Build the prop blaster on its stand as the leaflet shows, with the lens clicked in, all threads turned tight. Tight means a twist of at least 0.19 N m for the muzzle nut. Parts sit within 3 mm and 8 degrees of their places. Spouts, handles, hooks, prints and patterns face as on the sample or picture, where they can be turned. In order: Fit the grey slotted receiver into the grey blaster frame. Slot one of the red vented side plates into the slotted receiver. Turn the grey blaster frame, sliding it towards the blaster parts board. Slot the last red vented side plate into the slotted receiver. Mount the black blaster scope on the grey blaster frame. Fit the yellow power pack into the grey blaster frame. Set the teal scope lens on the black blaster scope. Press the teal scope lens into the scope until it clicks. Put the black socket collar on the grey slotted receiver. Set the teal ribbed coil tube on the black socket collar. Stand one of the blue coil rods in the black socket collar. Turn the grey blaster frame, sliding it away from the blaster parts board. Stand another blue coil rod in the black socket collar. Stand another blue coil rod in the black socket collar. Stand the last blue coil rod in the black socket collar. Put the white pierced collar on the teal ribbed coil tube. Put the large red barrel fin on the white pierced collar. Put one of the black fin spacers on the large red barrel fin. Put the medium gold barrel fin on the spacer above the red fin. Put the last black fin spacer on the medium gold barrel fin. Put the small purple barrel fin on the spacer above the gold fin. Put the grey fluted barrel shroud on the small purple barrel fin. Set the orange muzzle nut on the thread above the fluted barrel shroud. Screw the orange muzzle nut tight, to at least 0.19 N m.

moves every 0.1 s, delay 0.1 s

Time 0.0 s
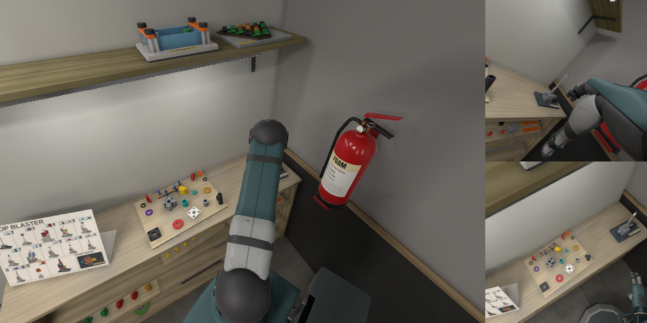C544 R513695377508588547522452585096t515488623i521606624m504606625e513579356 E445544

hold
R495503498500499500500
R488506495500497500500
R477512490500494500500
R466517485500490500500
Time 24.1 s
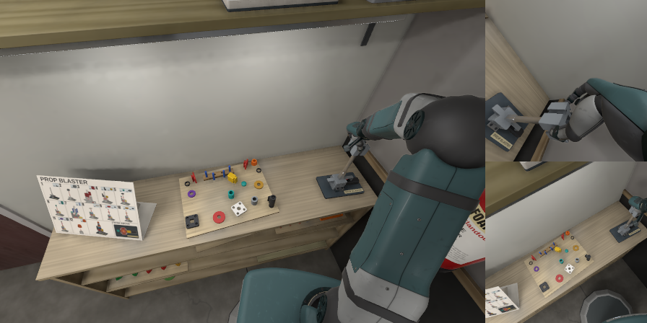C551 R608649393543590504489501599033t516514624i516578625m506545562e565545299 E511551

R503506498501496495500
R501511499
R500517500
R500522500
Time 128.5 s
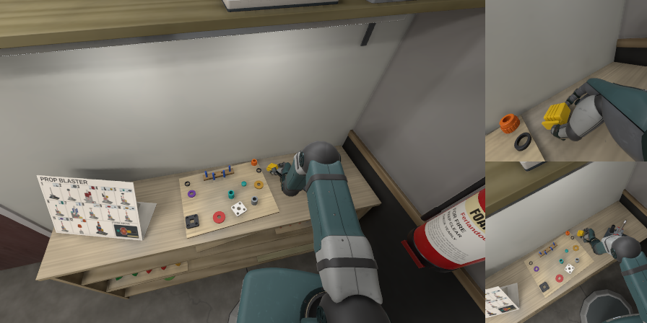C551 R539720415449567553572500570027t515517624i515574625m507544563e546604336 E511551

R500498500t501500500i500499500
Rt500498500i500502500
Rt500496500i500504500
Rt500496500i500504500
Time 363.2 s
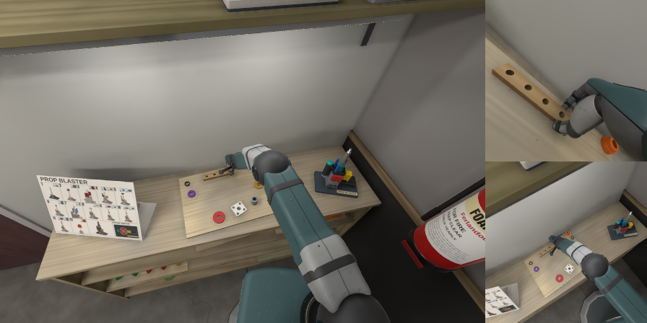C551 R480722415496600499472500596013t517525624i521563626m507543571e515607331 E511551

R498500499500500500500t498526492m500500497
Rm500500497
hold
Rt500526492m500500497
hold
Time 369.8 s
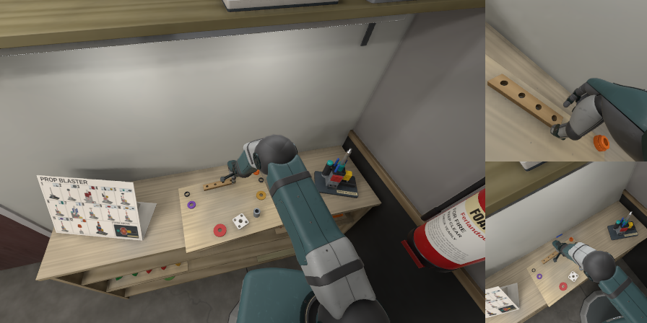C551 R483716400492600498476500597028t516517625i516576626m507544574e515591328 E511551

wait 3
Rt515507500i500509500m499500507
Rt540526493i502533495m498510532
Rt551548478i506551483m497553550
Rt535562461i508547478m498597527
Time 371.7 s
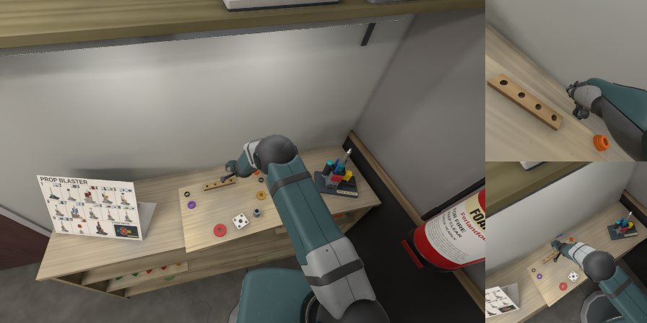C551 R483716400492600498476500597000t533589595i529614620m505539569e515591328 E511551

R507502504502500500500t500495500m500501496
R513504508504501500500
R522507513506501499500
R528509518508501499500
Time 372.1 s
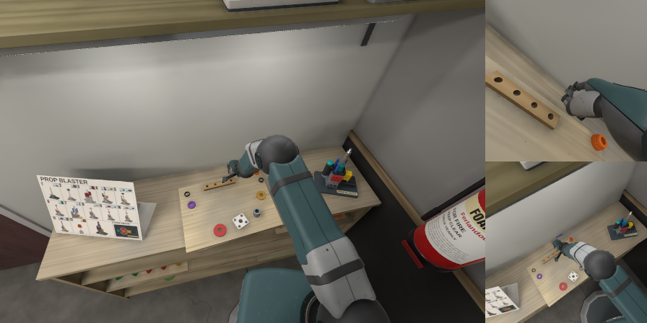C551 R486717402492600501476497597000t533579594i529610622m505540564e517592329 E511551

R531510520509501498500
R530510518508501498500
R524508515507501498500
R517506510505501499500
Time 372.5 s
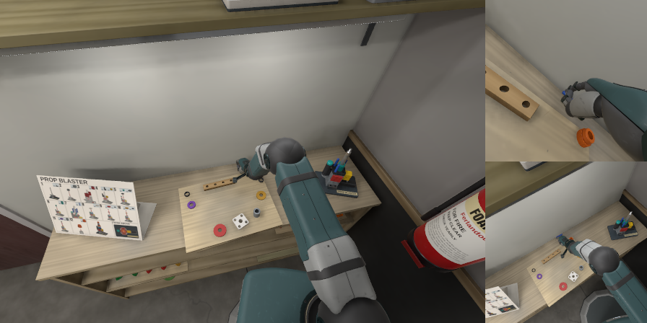C551 R498721410495599512477487597000t533578594i529610622m505540564e522597332 E511551

R509502506
hold
R501500500
hold
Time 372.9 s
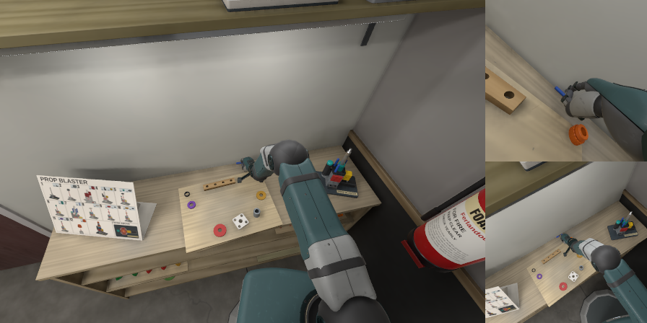C551 R502722413496599517478483596000t533578594i529610622m505540564e525600333 E511551

hold
hold
R499502504
R498505509
R498507509
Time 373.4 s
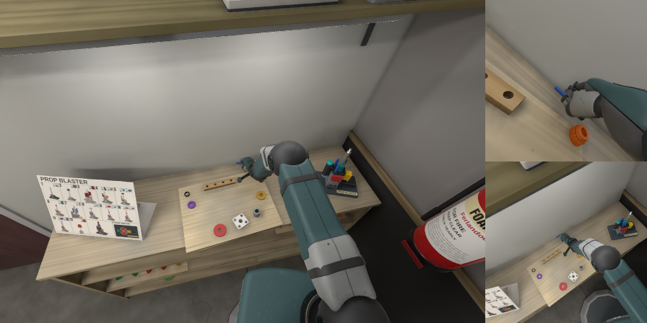C551 R502723414496599516478483596000t533578594i529610622m505540564e525601333 E511551

R499506506
R500505503
R500505502
hold
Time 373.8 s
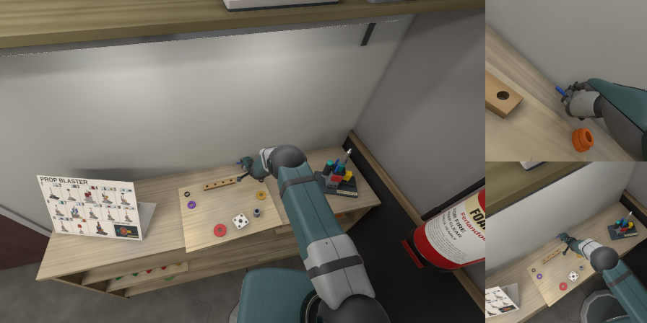C551 R502725417496599516478483596000t533578594i529610622m505540564e525605334 E511551

hold
hold
hold
hold
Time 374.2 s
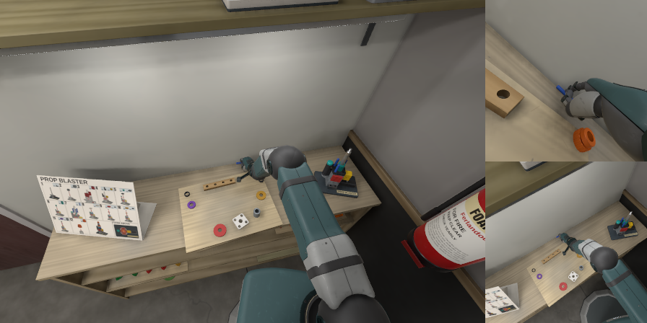C551 R502726417496599517478483596000t533578594i529610622m505540564e525606334 E511551

R500500498
R501500496
R501500495
R501501495
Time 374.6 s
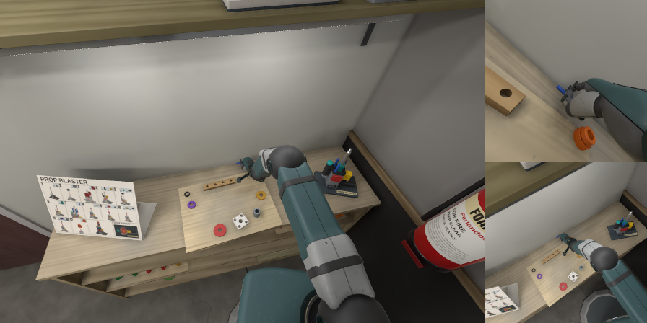C551 R502726416496599517478483596000t533578594i529610622m505540564e525605334 E511551

R501500496
R501498497
R501495499
R500493500
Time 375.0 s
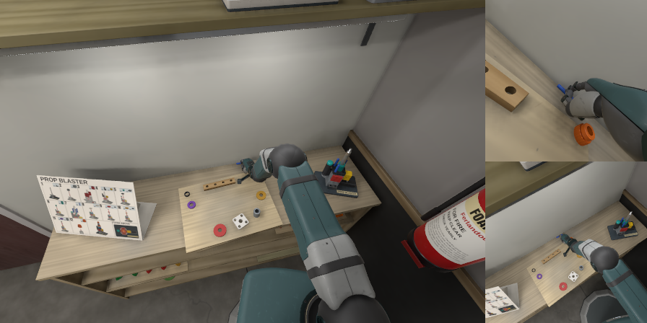C551 R502726414496599517478483596000t533578594i529610622m505540564e525604334 E511551

hold
hold
hold
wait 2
R500501504
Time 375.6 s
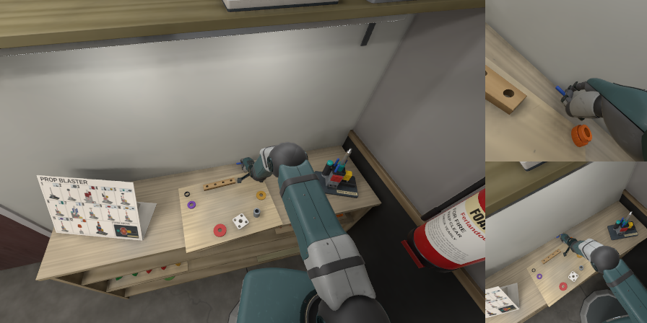C551 R502724414496599517478483596000t533578594i529610622m505540564e525602334 E511551

R499503508
R499505507
R500506502
R501504497
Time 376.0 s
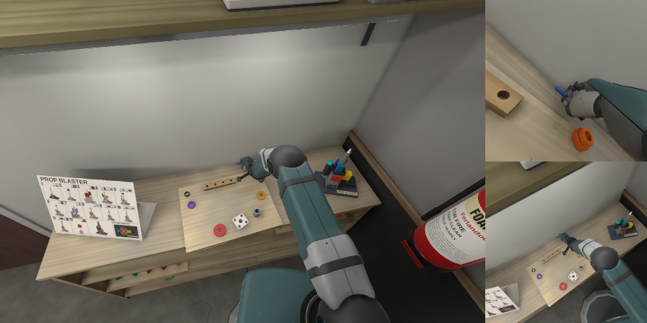C551 R502726416496599516478483596000t533578594i529610622m505540564e525605334 E511551

R501501494
R502500493
R502501494
R502501494
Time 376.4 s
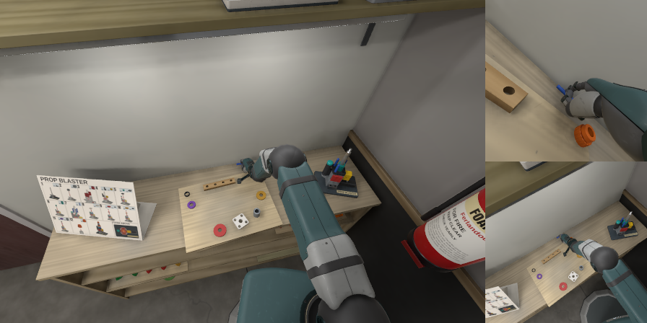C551 R502726415496598517478483596000t533578594i529610621m505540564e525605334 E511551

R501499495
R500496498
R499493503
R498494508
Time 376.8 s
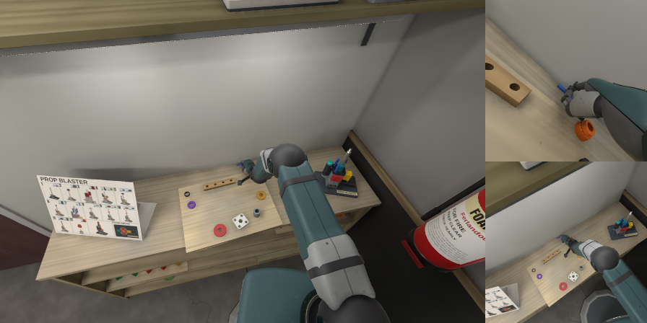C551 R502726413496599517478483596000t533578594i529610622m505540564e525603334 E511551

R498498511
R499500507
R500500503
hold
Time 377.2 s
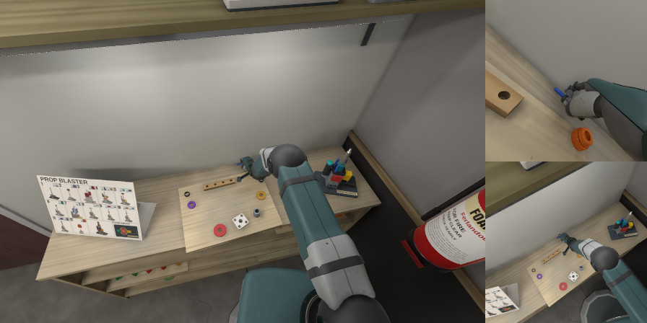C551 R502725416496599516478483596000t533578594i529610622m505540564e525604334 E511551

hold
hold
R500503501
R500506501
R500505499
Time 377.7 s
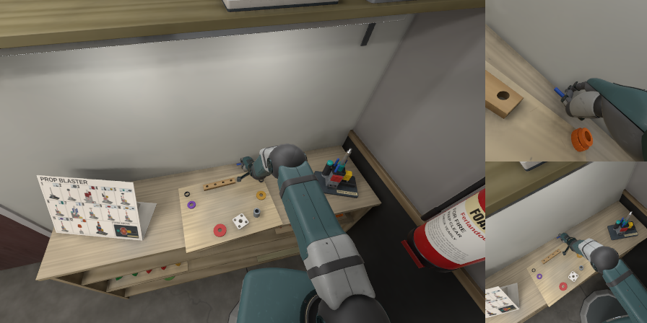C551 R502725416496599517478483596000t533578594i529610622m505540564e525605334 E511551

R501503496
R502500493
R502500492
R502500493
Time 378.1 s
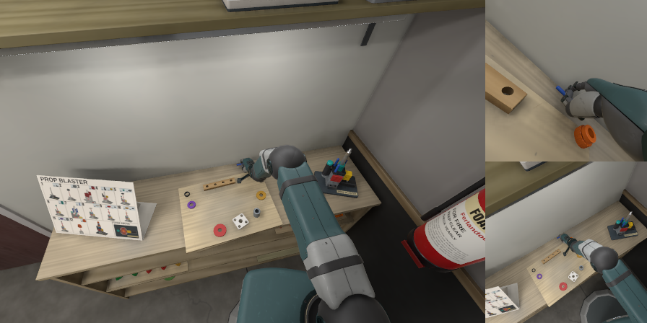C551 R502727415496599517478483596000t533578594i529610621m505540564e525605334 E511551

R501500494
R500497498
R499494503
R497495508
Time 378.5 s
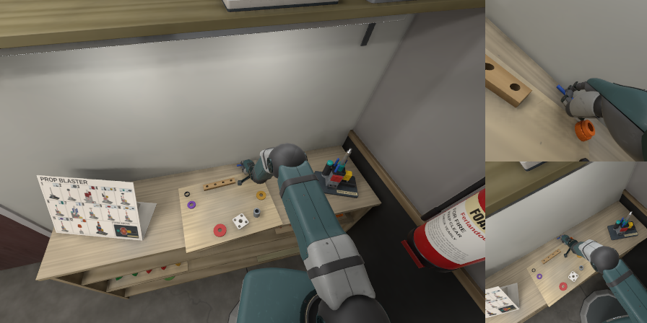C551 R502726413496599517478483596000t533578594i529610622m505540564e525603334 E511551

R496498511500499500500
R497500507
R499500503
hold
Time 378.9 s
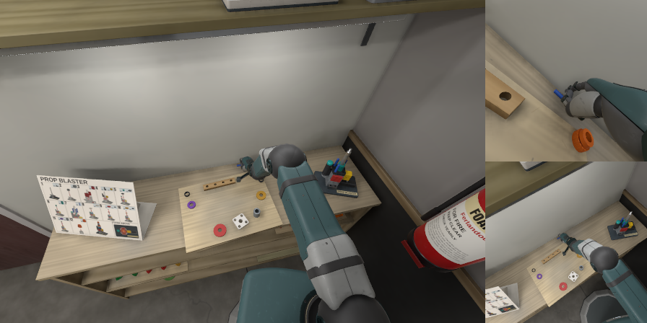C551 R501725416496599517478483596000t533578594i529610622m505540564e524604334 E511551

hold
R500500500500500500500
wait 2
R500504500
R500508500
R500508499
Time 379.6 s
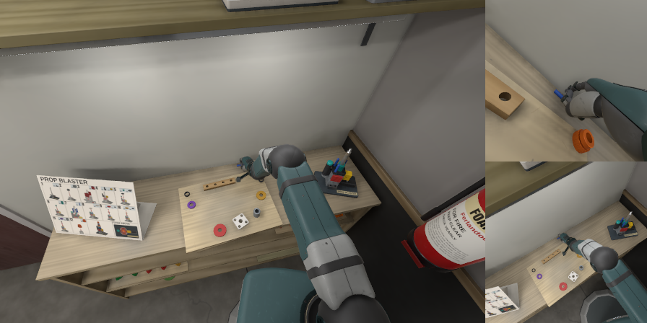C551 R501725416496599517478483596000t533578594i529610622m505540564e524605334 E511551

R500505498
R501503496
R502501494
R502500493
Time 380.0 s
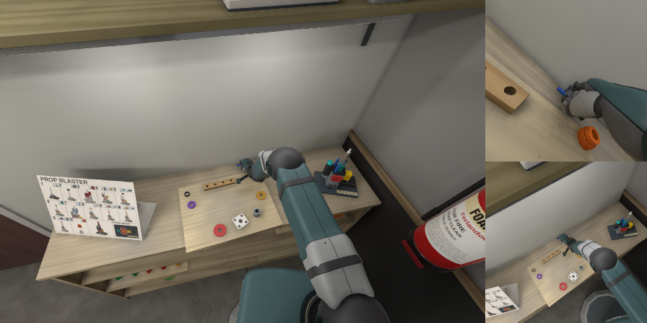C551 R501728416496599517477483596000t533578594i529610622m505540564e524607334 E511551

R502500493
R501500493
R501500494
R501500494
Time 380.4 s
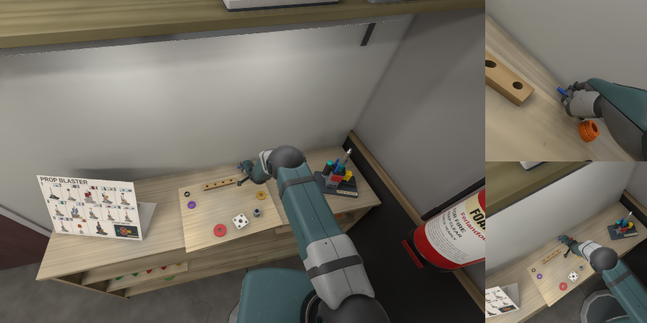C551 R502728413496598517478483596000t533578594i529610622m505540564e524605334 E511551

R502499494
R501494496
R499489499
R498485499
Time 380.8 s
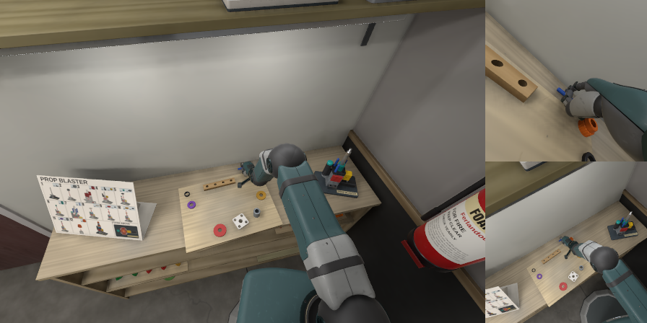C551 R502727410496599517477483596000t533578594i529610622m505540564e524603334 E511551

R499485497
R500490498
hold
hold
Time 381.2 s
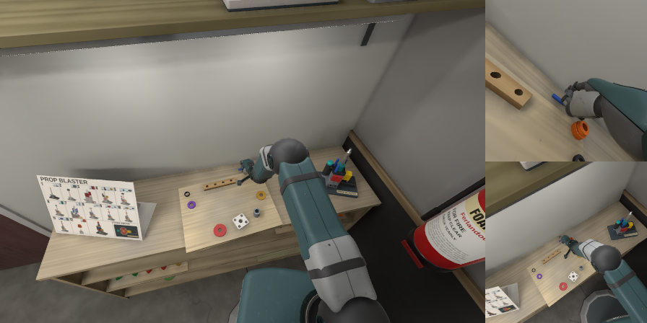C551 R502722410496598517477483596000t533578594i529610622m505540564e524598333 E511551

hold
hold
R495496502498498499500
R491492504495497497500
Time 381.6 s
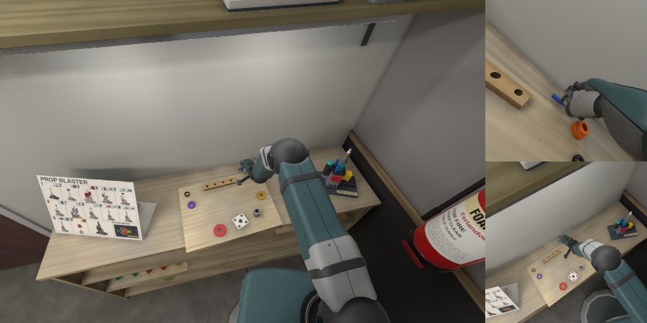C551 R502722410496599516477483596000t533578594i529610622m505540564e524598333 E511551

R486486506492496496500
R483484507491496496500
R485486507492496496500
R490490505494497497500
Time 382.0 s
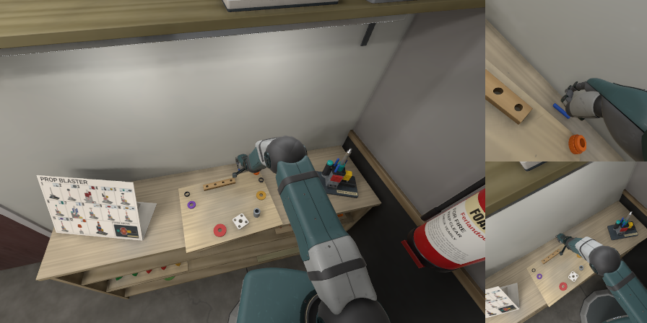C551 R496716412501600505471495596000t533578594i529610622m505540564e522595332 E511551

R494494502
hold
R500500500500500500500
hold
R500500500
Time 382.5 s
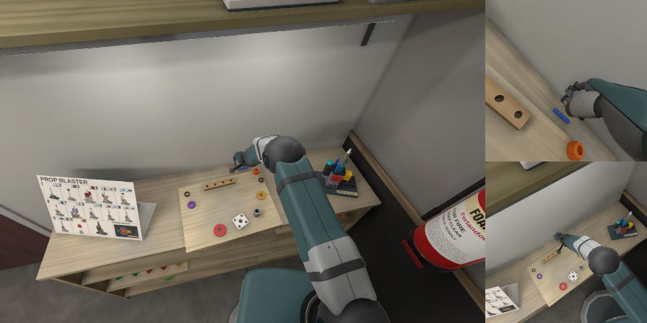C551 R494714413503600501469500595000t533578594i529610622m505540564e521594331 E511551

Rt500494508i498500500m500500501
Rt497473524i493499501m501501503
Rt490436532i490497502m501501506
Rt487426521i490496502m501502508
Rt486440505i493497501m500502507
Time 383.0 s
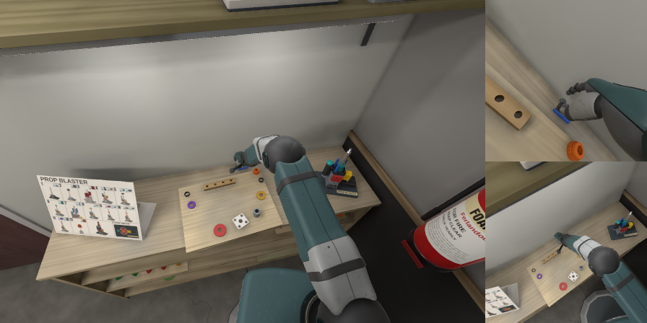C551 R494714413503600501469500595010t530550619i522609623m506541567e521594331 E511551

Rt490466496
Rm500501502
Rt498494498
Rt499507501i499494502
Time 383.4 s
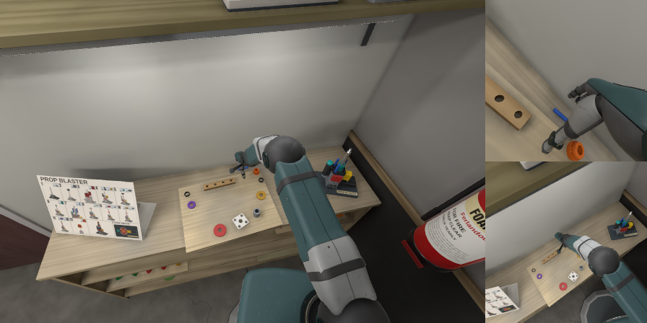C551 R494714413503600501469500595070t516490624i515606623m506543574e521594331 E511551

Rt500515501i500488502
Rt500514501
Rt500510500i500488500
Rt500510500i500490500
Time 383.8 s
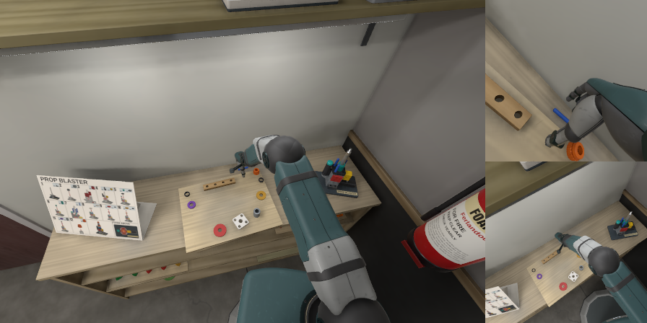C551 R494714413503600501469500595052t516502625i515595626m506543574e521594331 E511551

Rt500512500i500489500
Rt500511500i500489500
Rt500509500i500489500
Rt500508500i500488500
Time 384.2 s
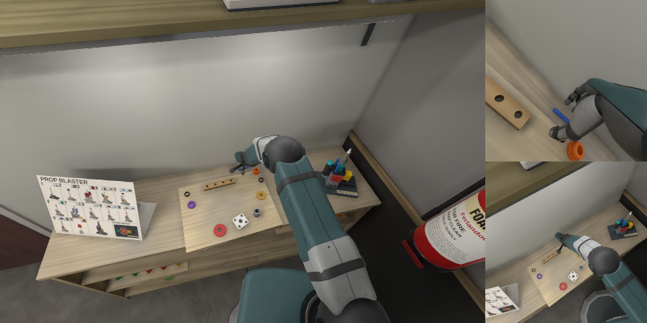C551 R494714413503600501469500595033t515515625i515581626m506543574e521594331 E511551

Rt500509500i500487500
Rt500510500i500494500
Rt500504500i500494500
Rt500501499i500497499
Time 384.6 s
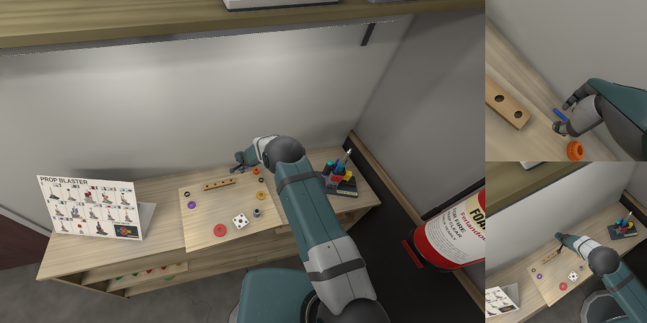C551 R494714413503600501469500595015t515525625i515568626m506543574e521594331 E511551

Rt500506498i501490498m500500499
Rt500502500i500499500m500501500
hold
Rm500500501
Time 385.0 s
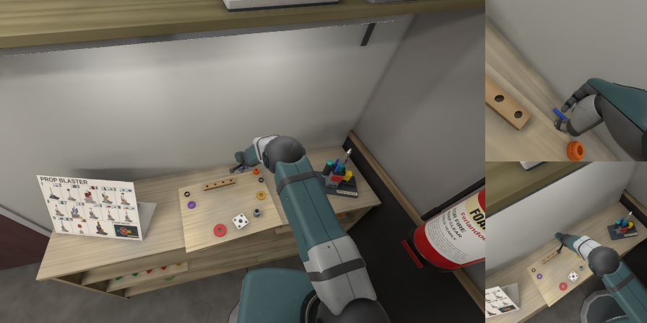C551 R494714413503600501469500595007t515530624i516561625m506543574e521594331 E511551

hold
hold
hold
R499502504
R498503509
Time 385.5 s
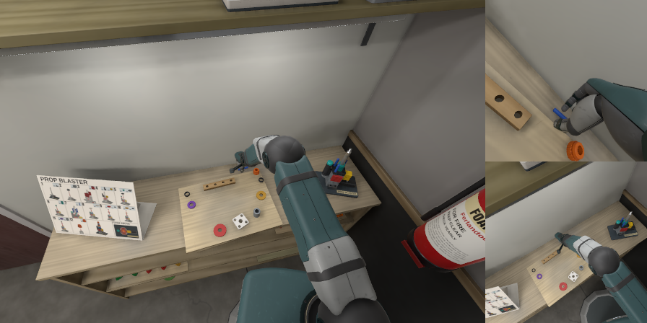C551 R494714413503600501469500595010t515529625i516564626m506544575e521594331 E511551

R498504512
R498504512
R498504511
R498503510
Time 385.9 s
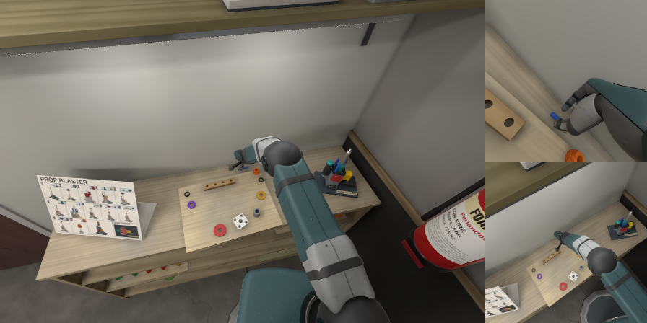C551 R493716418503600501469500595010t515529625i516564626m506544575e521599332 E511551

R499502506
hold
hold
hold
hold
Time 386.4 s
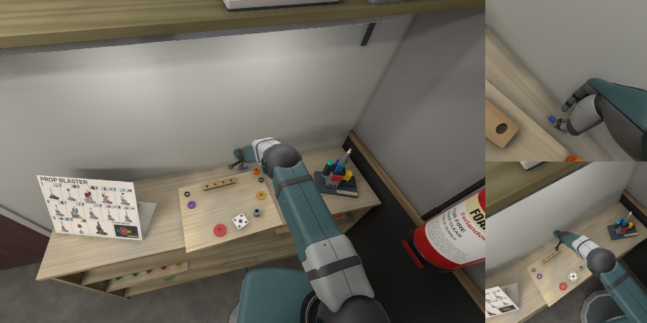C551 R492717420503600501469500595010t515529625i516564626m506544575e521602333 E511551

R500506500
R500512500
R500516500
R500516501
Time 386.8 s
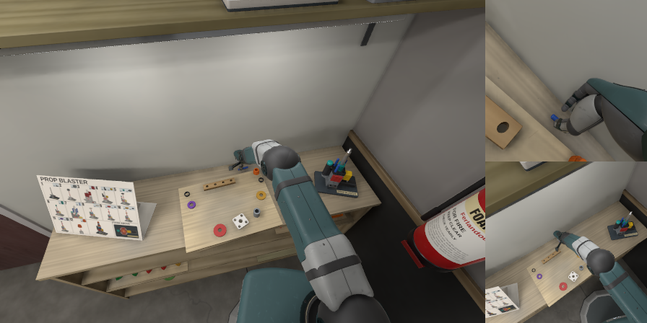C551 R492720420503600501469500595010t515529625i516564626m506544575e521605333 E511551

R500512500
R500508500
R500504500
hold
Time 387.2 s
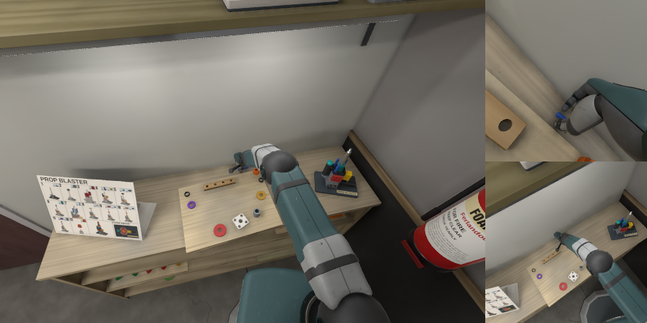C551 R492725420503600501469500595010t515529625i516564626m506544575e521610333 E511551

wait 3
Rt500506500i500494500
hold
Rt500506500i501493500
Rt500506500i501493500
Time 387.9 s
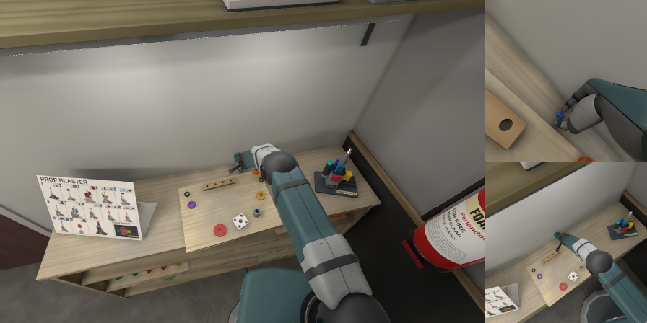C551 R492725420503600501469500595005t515533625i515561626m506544575e520610333 E511551

Rt500505500i501493500
Rt500501499i501496499
Rt500506498i501491497m500500499
Rt501512495i502487494m500500497
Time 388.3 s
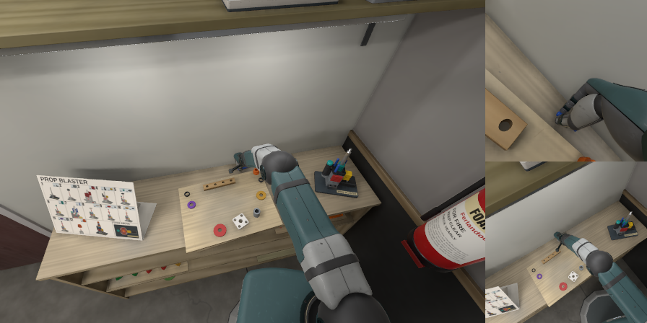C551 R492725420503600501469499595000t515536625i516557627m506544575e520610333 E511551

Rt502518494i502487494
Rt502517494m500500497
Rt501515495i502487495m500500497
Rt501509497i502492497m500500497
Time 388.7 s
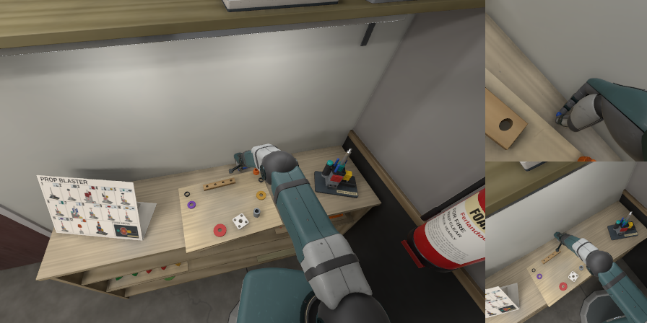C551 R492725420503600501469500595000t515537624i516555626m506544571e520610333 E511551

Rt501507498i501494498m500500497
hold
hold
hold
hold
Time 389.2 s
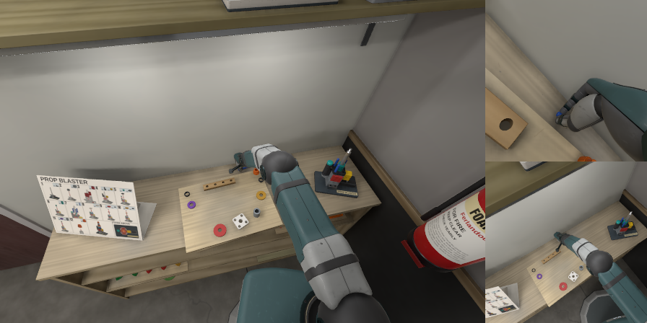C551 R492725420503600501469500595000t515536624i516556626m506544568e520610333 E511551

hold
R500498500
R500494500
R501489499m500500501
R501486498
R501486497
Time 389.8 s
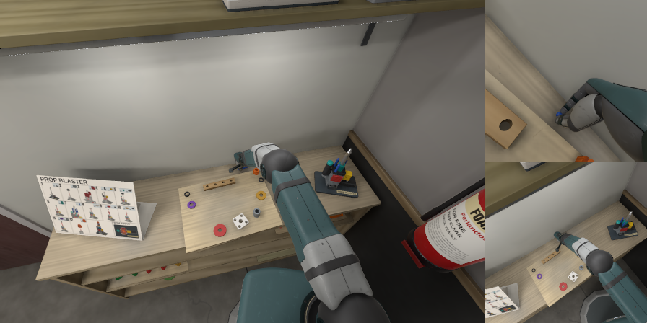C551 R492722420503600501469500595000t515536624i516556626m506544568e521607333 E511551

R500487497
R500492497
hold
hold
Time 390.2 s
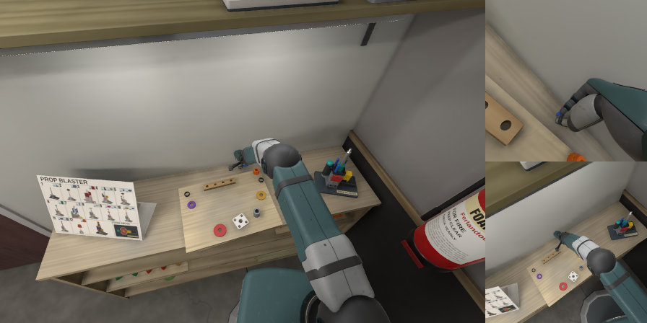C551 R493717419503600501469500595000t515536624i516556626m506544569e521602332 E511551

hold
hold
R507496499500502501500
R515491497501506503500
R525485495503511506500
